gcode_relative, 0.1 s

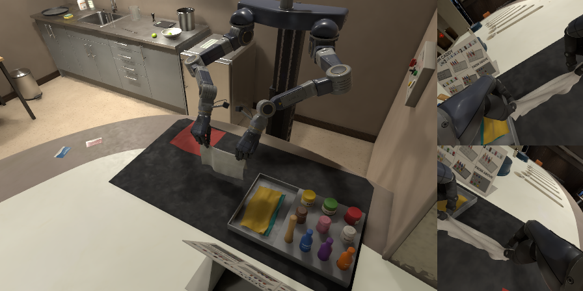R 656 -88 164, 1 18 -98, 100 1 1, 0, tips 14 37 125, 18 50 125, 6 45 63, -10 43 56, -22 42 51. L 657 79 165, 2 -17 -98, -100 2 -2, 0, tips 15 -40 123, 17 -54 124, 6 -45 63, -10 -43 56, -22 -42 51. Base. Camera 1401 453 989, -62 -40 -67, -51 86 -4

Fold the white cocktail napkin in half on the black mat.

T1 G91 G1 X3.1 Y0.2 Z-1.1
T2 G91 G1 X3.1 Y-0.3 Z-0.7
